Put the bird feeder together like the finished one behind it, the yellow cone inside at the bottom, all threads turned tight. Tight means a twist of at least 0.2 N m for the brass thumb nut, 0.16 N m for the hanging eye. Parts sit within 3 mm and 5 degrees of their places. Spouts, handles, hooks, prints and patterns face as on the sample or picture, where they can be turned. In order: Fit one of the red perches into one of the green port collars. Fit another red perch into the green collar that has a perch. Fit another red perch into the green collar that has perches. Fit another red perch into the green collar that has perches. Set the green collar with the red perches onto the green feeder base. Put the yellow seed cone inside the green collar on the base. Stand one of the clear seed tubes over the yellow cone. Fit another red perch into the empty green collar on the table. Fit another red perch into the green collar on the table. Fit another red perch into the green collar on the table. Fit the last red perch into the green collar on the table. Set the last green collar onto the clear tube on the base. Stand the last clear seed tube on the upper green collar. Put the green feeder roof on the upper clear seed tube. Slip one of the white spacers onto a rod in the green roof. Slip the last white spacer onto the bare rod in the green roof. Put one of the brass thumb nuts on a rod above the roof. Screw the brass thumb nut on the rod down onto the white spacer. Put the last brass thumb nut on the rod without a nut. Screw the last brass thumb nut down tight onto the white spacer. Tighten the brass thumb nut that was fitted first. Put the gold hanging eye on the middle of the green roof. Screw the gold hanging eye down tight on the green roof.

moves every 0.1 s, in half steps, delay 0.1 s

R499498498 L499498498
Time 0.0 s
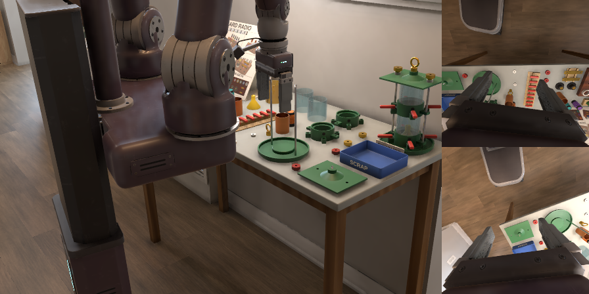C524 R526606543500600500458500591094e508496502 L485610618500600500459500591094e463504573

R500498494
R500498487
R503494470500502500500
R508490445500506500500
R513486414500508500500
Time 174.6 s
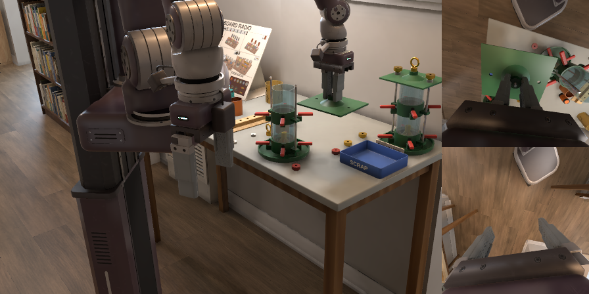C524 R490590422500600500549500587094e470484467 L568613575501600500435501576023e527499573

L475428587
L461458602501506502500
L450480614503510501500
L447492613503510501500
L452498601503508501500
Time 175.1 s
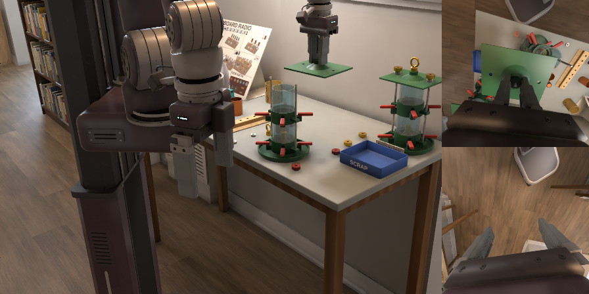C524 R490590422500600500549500587094e470484467 L562597596500600499437501577023e515490583

L463508576503506501500
L476516549
L489520524502502499500
L496520508
L498512501500500500500
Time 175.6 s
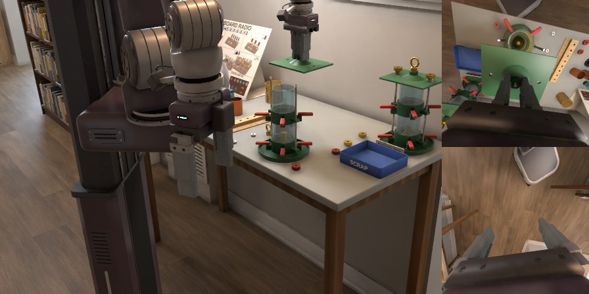C524 R490590422500600500549500587094e470484467 L553600616500600500441500581023e513491591

L498506501
hold
hold
L499498498
hold
hold
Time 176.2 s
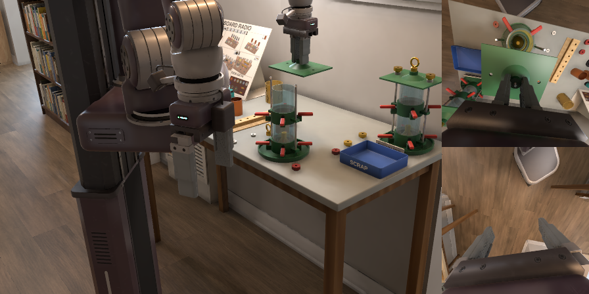C524 R490590422500600500549500587094e470484467 L553602617500600500441500581023e514492592

hold
hold
L499498498
hold
hold
L500496500
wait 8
L486500490
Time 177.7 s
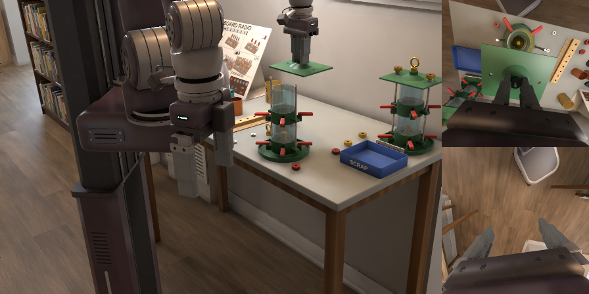C524 R490590422500600500549500587094e470484467 L553602616500600500441500581023e514492591

L473502481
L465502475
L463504474500502500500
L464506473
L467508475
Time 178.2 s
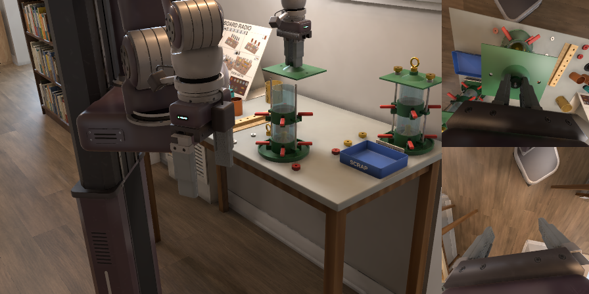C524 R490590422500600500549500587094e470484467 L546603612500600500442500581023e510490589

L471508480500500500500
L476508482
L481510487
L489510493
L495514497
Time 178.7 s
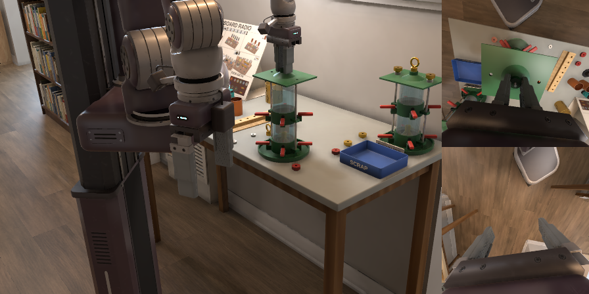C524 R489590422500600500549500587094e470484467 L539606607501600500442500581023e507490586

L497516499
L500510500
L500502500
hold
hold
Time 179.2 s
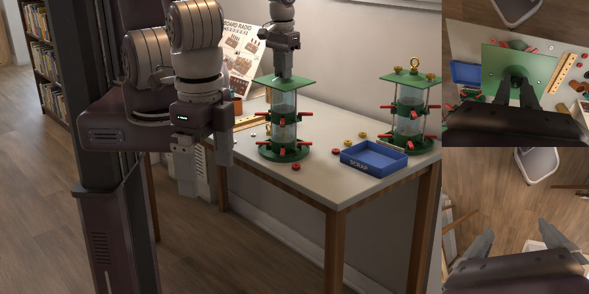C524 R490590422500600500549500587094e470484467 L539609607500600500442500581023e509491588

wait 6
L500500500
hold
L500502500
L500506500
L500510500
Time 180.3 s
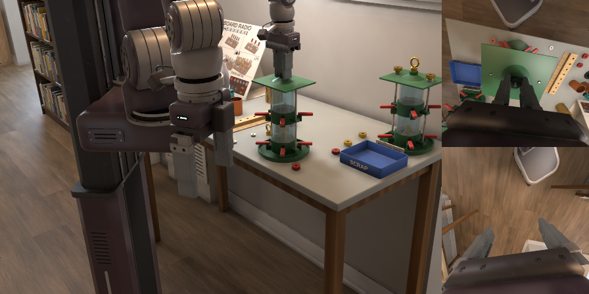C524 R490590422500600500549500587094e470484467 L539609607500600500442500581023e509491588

L500510500
L500510500
L497508499
L497508499
L500508500
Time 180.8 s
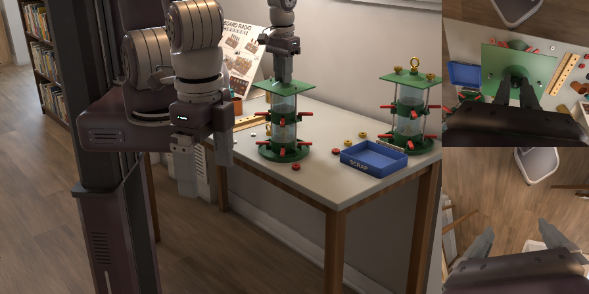C524 R490590422500600500549500587094e470484467 L539612607500600500442500581023e511493589

hold
L500498500
hold
hold
hold
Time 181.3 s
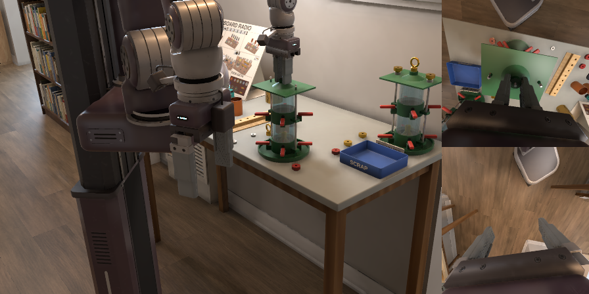C524 R490590422500600500549500587094e470484467 L539613607500600500442500581023e511493589

hold
hold
L500500500500500500521
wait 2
L498498501
L498496501
L500492500
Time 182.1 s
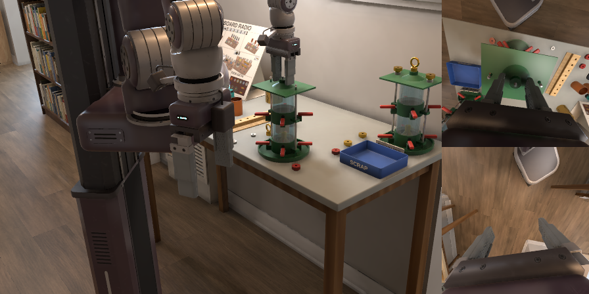C524 R490590422500600500549500587094e470484467 L539613607500600500442500581044e511493589

L500482500
L498464501
L494452502
L489450505500502500500
L476462518
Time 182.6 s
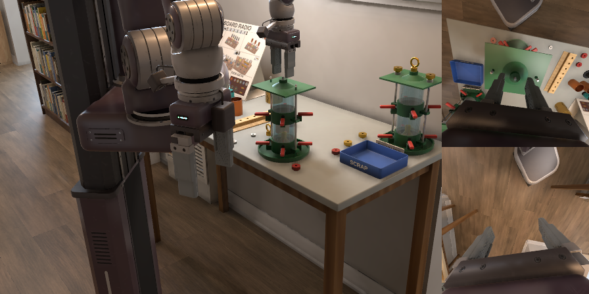C524 R490590422500600500549500587094e470484467 L539606607501600500442500581044e507490587

L457486536500502500500
L435510554501504502489
L417526570501506502500
L407544573501506502500
L411570565501508502500
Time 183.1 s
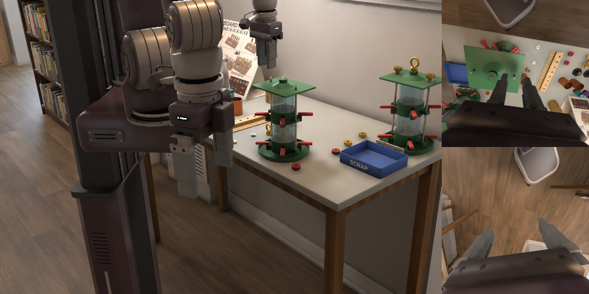C524 R489590422500600500549500587094e470484467 L525604618501600500445501583033e499488590

L423594549501508502500
L440614529503510501500
L454624512503510503500
L461628502503510503500
L467628496503512501500
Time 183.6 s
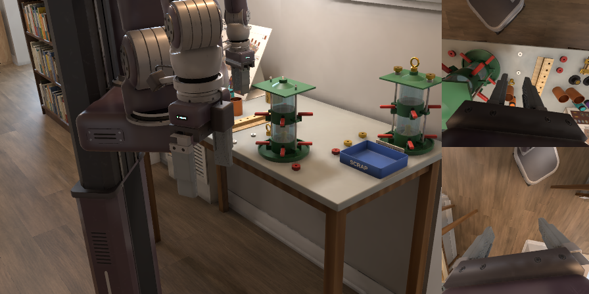C524 R489590422500600500549500587094e470484467 L507629629500600499452501587033e500504613

L473622494502510499500e502612568
L478606496502508499500e499604559
Re499502503 L487584498e501584535
L494560495
L499538496
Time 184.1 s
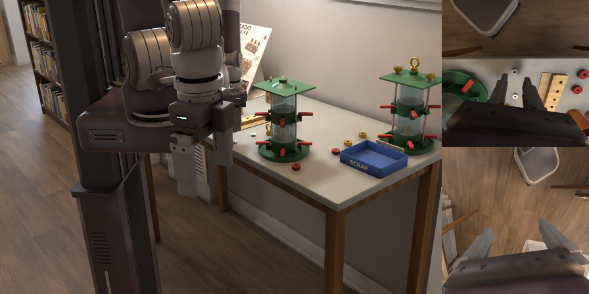C524 R489590422500600500549500587094e470485468 L501659629500600499458501591033e501532629

L499522496
L499512498
hold
L500502500
hold
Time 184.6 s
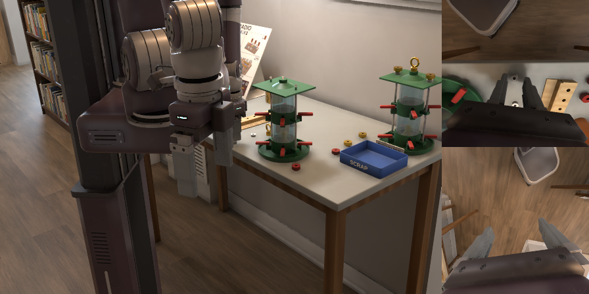C524 R489590422500600500549500587094e470485468 L500665629500600500458500591033e501538631

hold
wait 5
L501500496
L502504493
L503514495
L502520499
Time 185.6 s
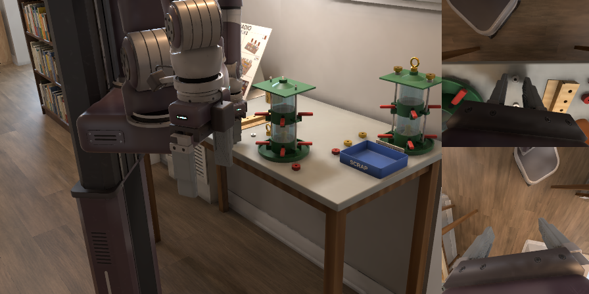C524 R489590422500600500549500587094e470485468 L501666628500600500458500591033e501539631

L500516500
L500508500
hold
hold
L499498498500502500480
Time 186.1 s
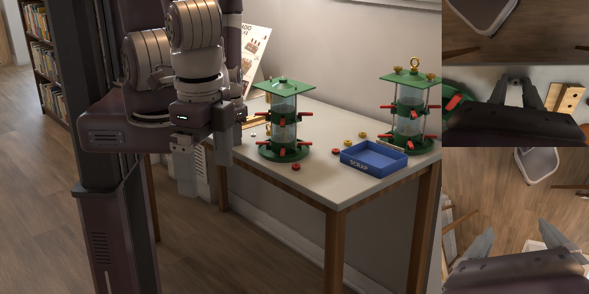C524 R489590422500600500549500587094e470485468 L501669628500600500458500591033e502542632

hold
hold
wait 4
L502494499
L502486499
L500466500500502500500
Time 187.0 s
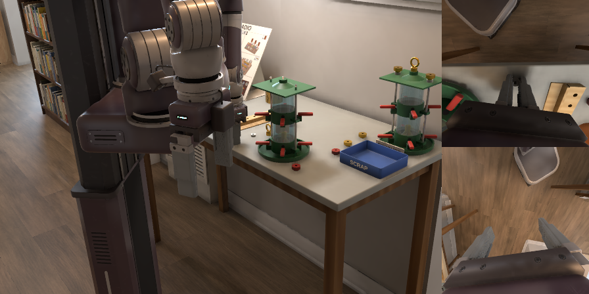C524 R489590422500600500549500587094e470485468 L501669628500600500459500591016e502542632

L502446499500508500500
L506420500500528500500
L513400500500548500500
Re500498500 L521384500500562500500e506388465
Re500498500 L527382498498568501500e510388465
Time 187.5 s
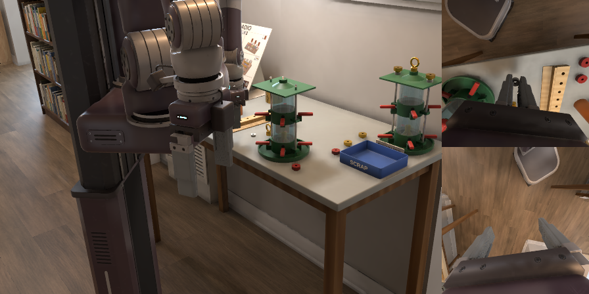C524 R489590422500600500549500587094e470485468 L502652628500600500477500597016e501525626

Re500498500 L522410497498552501500e509416474
Re500500500 L514446498498532501500e509448489
Re500500500 L510464497498524501500e511464501
Re500500500 L510466497500522500500e511466503
Re500500500 L511466496500520500500e511466501
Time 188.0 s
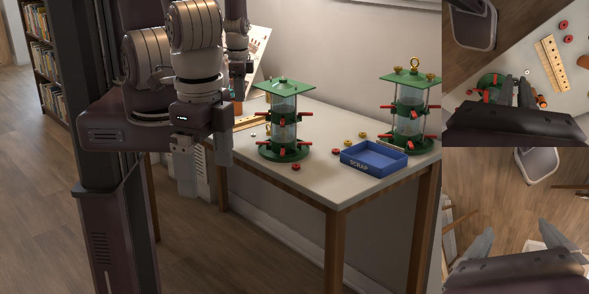C524 R489590422500600500549500587094e470484467 L507631628500600500518500598016e504504620

Re500500500 L511464496500520500500e511466501
L511466495500520500500e508470493
L512470492500520500500e505476482
L517470493498520501500
L516468491498520501500
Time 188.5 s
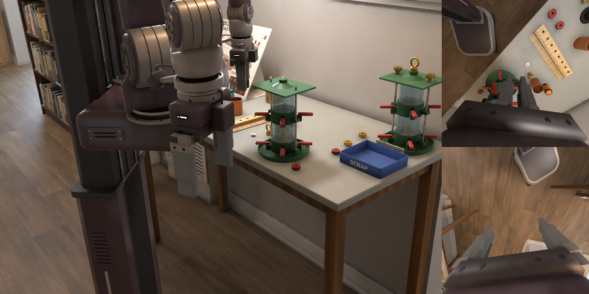C524 R490590422500600500549500587094e471484467 L511622628500600500536500593016e506496618

L518468490500518500500
L519468492499518498500
L517470495500520500500
L522468491500522500500
L547454477500534500500e501474441
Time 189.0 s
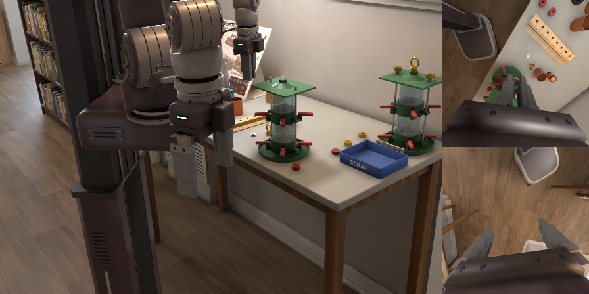C524 R489590422500600500549500587094e471484467 L515614626500600500552500585016e505489610

L570444462500548500500e503474424
L572454455498546501500
L559472461497534499500
L539498477497522499500
L520518490499512498500
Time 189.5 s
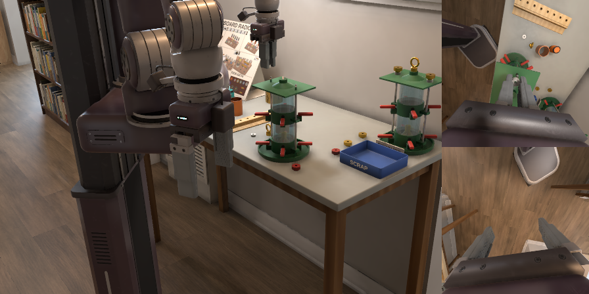C524 R490590421500600500549500587094e470485468 L530603617499600500578500562016e507484595

L508526498
L502520499
L500512500
L499506498
hold
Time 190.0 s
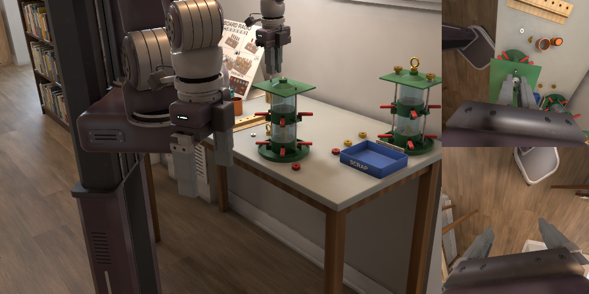C524 R490590422500600500549500587094e470485468 L533608616500600500582500558016e512487597

hold
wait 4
L498500501
L495502504
L492502507
L492502509
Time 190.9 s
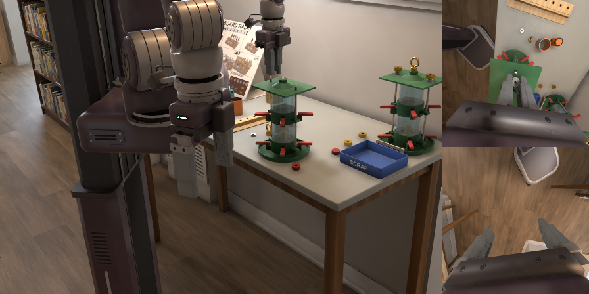C524 R490590422500600500549500587094e470485468 L532609616500600500581500558016e512487598

L494506506
L494508506
L495508504
L498508501
L499508498
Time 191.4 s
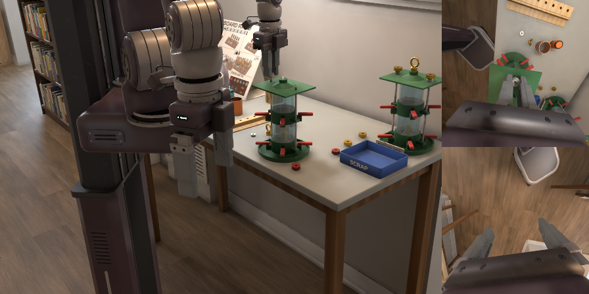C524 R490590422500600500549500587094e470485468 L531611618500600500581500558016e512488600

L500508500e502508499
Re501496497 L500508500
Re503492495 L500506500e503508501
L500506500
L499508498
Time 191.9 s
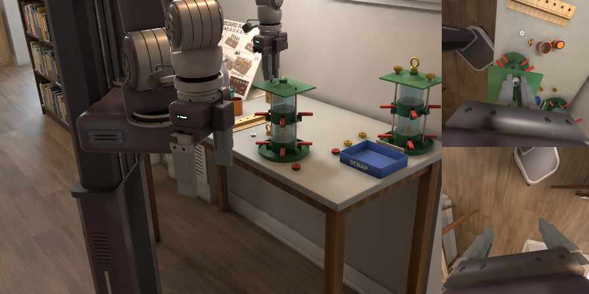C524 R489590422500600500549500587094e470484467 L531613618500600500581500558016e514490601

R500500500 L500498500
hold
hold
hold
hold
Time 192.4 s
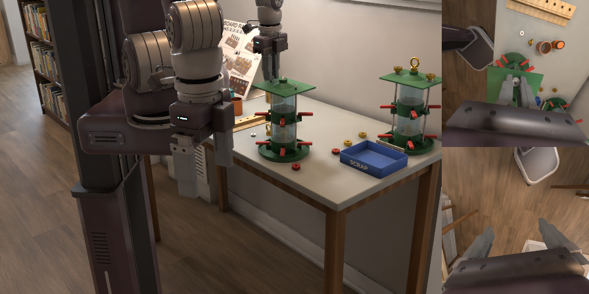C524 R490590422500600500549500587094e471484467 L531613618500600500581500558016e513490601

hold
L499500498
L497504499
L497508499
L500498500
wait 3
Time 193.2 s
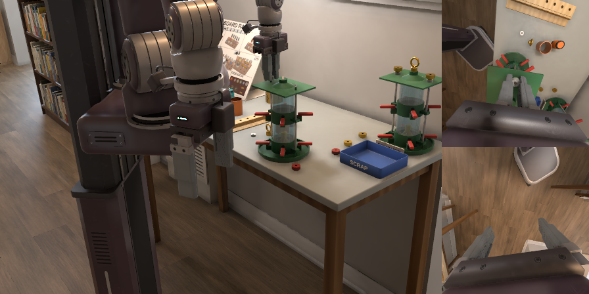C524 R490590422500600500549500587094e471484467 L531613618500600500581500558016e513490601

hold
hold
L497500499500500500513
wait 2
L500494500
L500488500
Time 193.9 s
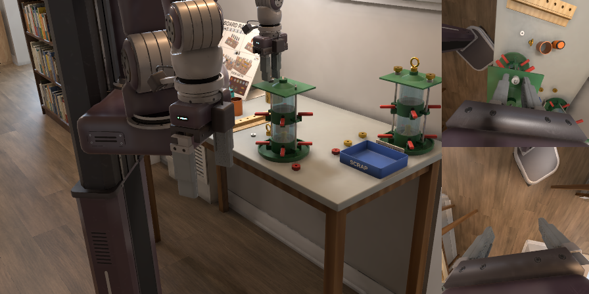C524 R490590422500600500549500587094e471484467 L531613618500600500581500558029e513490601

L499476498
L497462499
L492464507
L484474517500496500500
L475500535500490500500
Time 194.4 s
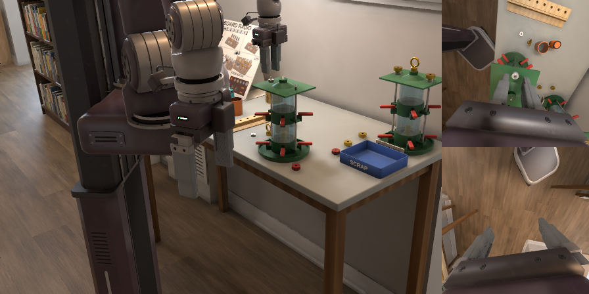C524 R490590422500600500549500587094e471484467 L530607618500600500581500558029e508486597

L464526553501486502505
Re500498500 L461556562501478502500e504542566
L465578561500470500500
L469600549500466500500
L475614539503464501500
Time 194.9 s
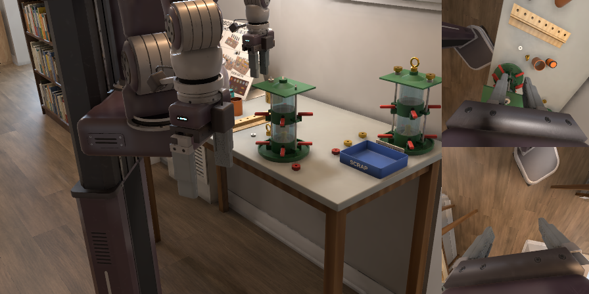C524 R489590422500600500549500587094e471484467 L522616631500600499571500571034e508494610

L480622531503462501500
L485624526503462501500
L489620518502466499500
L493612511502472499500
L497588505502482499500
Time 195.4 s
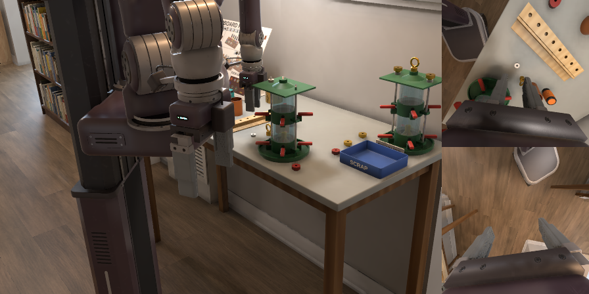C524 R490590422500600500549500587094e471484467 L517648640499600499544501590034e513521632

L498564501502490499500
L497542499
L499526498502498499500
L499514498
L499508498
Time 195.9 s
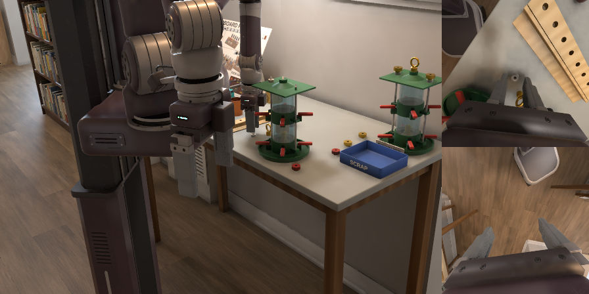C524 R490590422500600500549500587094e471484467 L517664641500600499535501594034e515537638

hold
hold
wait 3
L501498497
Le480506448
hold
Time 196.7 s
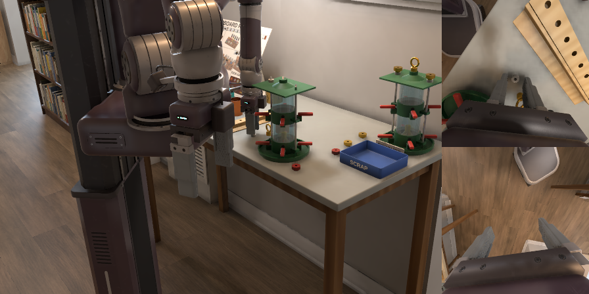C524 R489590422500600500549500587094e471484467 L517665640500600500535500594034e515538638

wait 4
L501502497
L502506499502500499500
L500514500
L499520498
L499516498
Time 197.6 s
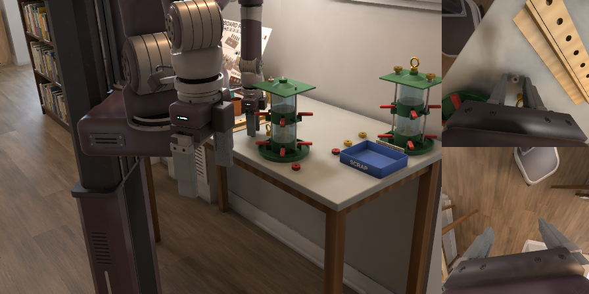C524 R490590422500600500549500587094e471484467 L517667640500600500535500594034e516540638

hold
L500500500
L500500500500500500480
hold
L500498500
